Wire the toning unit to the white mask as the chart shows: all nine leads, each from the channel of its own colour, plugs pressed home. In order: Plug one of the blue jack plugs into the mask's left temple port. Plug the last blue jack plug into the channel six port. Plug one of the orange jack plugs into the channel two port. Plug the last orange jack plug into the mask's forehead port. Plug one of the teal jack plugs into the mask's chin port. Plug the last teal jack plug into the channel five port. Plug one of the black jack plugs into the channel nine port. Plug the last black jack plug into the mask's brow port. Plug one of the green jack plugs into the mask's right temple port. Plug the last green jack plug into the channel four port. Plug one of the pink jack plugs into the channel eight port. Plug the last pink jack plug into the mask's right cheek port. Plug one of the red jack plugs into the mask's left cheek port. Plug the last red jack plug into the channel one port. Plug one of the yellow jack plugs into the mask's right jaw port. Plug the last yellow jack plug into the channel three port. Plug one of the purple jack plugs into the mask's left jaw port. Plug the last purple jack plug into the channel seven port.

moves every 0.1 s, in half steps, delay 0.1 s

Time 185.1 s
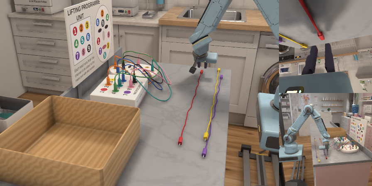C526 R576629586518582555405500530020e603515543

R503520505
R503524505
R502522504
R501520502
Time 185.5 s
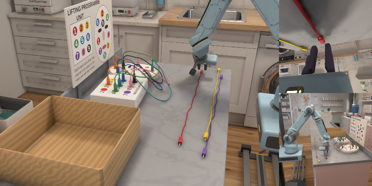C526 R576633587518582555405500530020e601518545

R500518500
R500514500
R500510500
hold
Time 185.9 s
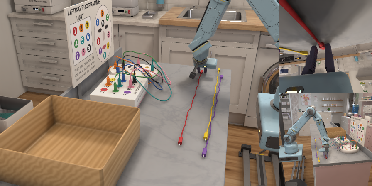C526 R576636588518582555405500530020e599520546

R504500498500500500480
hold
hold
hold
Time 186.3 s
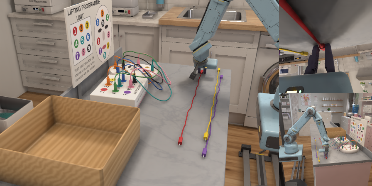C526 R577636587518582555405501530012e599520546

hold
R496492497498502501500
R492480493495504503500
R483460488485508505500
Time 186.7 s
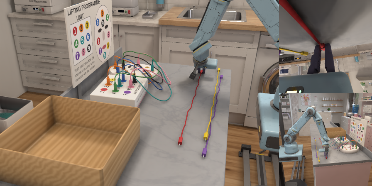C526 R576635587518583554405500531011e601519546

R470444484476512510500
R451432482469514513500
R435424481465514515500e551482517
R426422481461514517500e542492526
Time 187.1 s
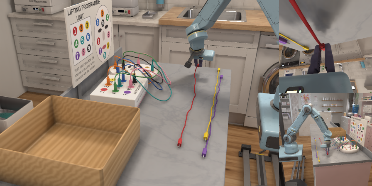C526 R568623583515592536408500540011e611513547

R422426483461516517500e527502527
R418432483461516520500e514512529
R413436483462514523500e505520533
R409442483461514526500e496526538
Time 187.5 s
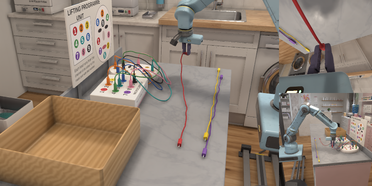C526 R551607580505600508414500550011e615515552

R404448483461514526500e487534542
R404456483461514526500
R400464483461514528500
R396474480460514531500
